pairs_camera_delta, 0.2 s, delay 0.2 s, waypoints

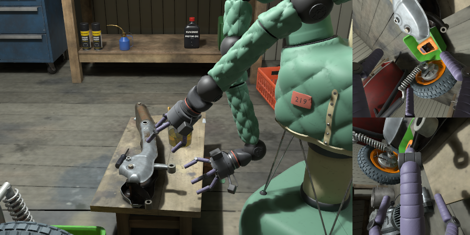R 50 216 1359, -90 44 -3, 0 6 100, 100. L -54 70 1257, -62 63 47, 75 65 12, 99. Camera 891, -1 -90 -44

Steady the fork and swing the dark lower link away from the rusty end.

done
